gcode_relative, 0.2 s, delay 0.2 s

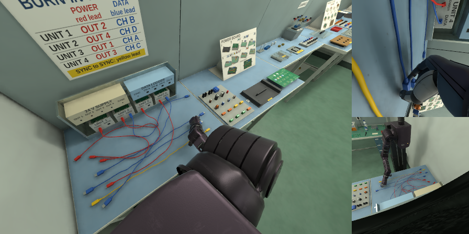R 286 -442 871, -15 -73 -67, 98 -20 0, 15, tips 13 20 104, 12 59 106, 5 36 62, -8 33 56, -18 32 50. Base. Head -45 55. Camera 100 -53 1525, 41 -40 -82, -71 -71 0

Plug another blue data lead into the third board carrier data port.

G91 G1 X0.0 Y0.0 Z0.0 A0.0 B0.0 C0.0 S8.2
M100 (thumb) 0.0 2.0 0.0
M100 (index) 0.1 -2.8 0.0
